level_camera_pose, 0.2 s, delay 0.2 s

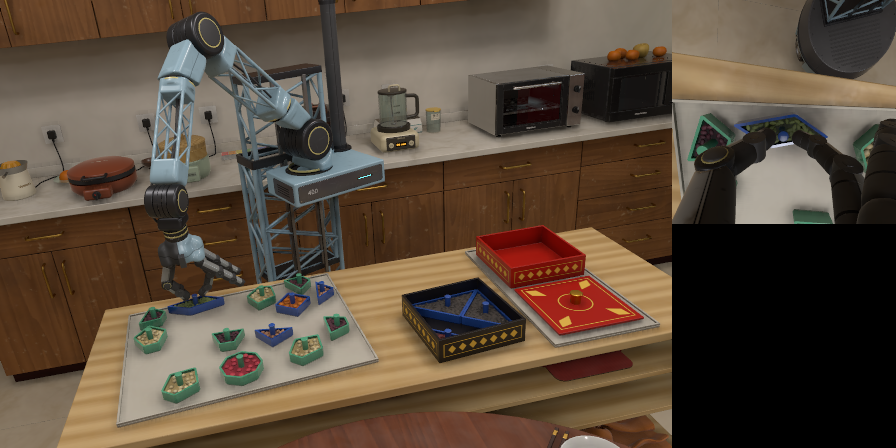R -445 718 1312, 1 99 15, 96 -5 27, 20, tips 0 -23 176, 30 122 159, 0 21 178, -30 125 157. Base. Camera 782, -3 39 92, 100 9 0
R389679578501599515596495527020t500500500i500500500m500500500r500500500 B500500500

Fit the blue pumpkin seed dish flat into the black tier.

R389681578501599515596495527019i500504496m500498500
